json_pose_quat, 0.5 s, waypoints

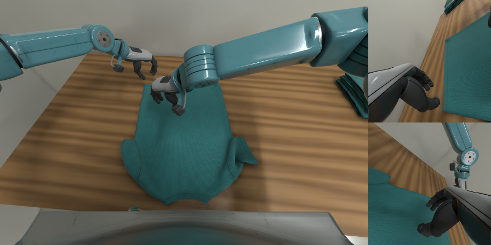R 478 61 92, 8 1 -100, 56 82 5, 47, tips 15 15 124, 21 78 125, 4 77 125. L 664 155 66, 11 -1 -99, -62 78 -8, 30, tips 15 -24 124, 21 -69 125, 4 -69 125. Base. Head 0 58. Camera 172 0 464, 53 0 -85, 0 -100 0
{"right": {"position": [0.478, 0.061, 0.092], "rotation": [0.037, 0.296, 0.954, 0.016], "gripper": 0.047, "thumb": [0.015, 0.015, 0.124], "index": [0.021, 0.078, 0.125], "middle": [0.004, 0.077, 0.125]}, "left": {"position": [0.664, 0.155, 0.066], "rotation": [0.049, -0.328, 0.943, -0.025], "gripper": 0.030, "thumb": [0.015, -0.024, 0.124], "index": [0.021, -0.069, 0.125], "middle": [0.004, -0.069, 0.125]}, "base": [0.000, 0.000, 0.000], "head": [0.001, 1.014]}

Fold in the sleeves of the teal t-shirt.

{"right": {"position": [0.332, 0.176, 0.059], "rotation": [0.005, 0.021, 1.000, 0.000], "thumb": [0.015, 0.016, 0.124]}, "left": {"position": [0.641, 0.163, 0.051], "rotation": [0.012, -0.065, 0.998, -0.003], "gripper": 0.031, "index": [0.021, -0.070, 0.125], "middle": [0.004, -0.070, 0.125]}}
